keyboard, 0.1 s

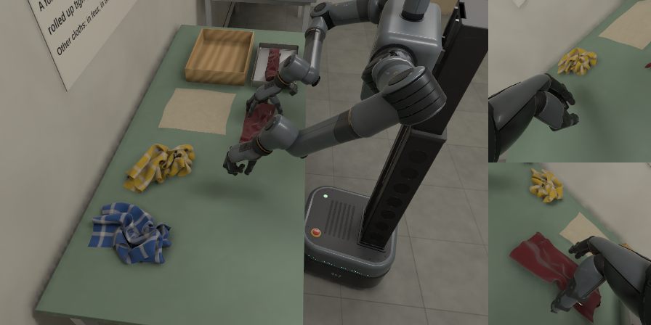R 87 892 1090, 5 100 0, -99 5 9, 96, tips 17 -12 122, 29 106 123, 6 107 125, -13 40 67. L -3 836 745, -1 100 0, 98 1 -17, 19, tips 16 -29 124, 25 -65 124, 6 -64 124, -13 -40 66. Base. Camera 963, 1 73 68, 100 -1 0

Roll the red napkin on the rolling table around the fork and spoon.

R> w1 q1 x5 thumb 0 11 2 index -1 -8 1 middle 0 -3 0 L> x1
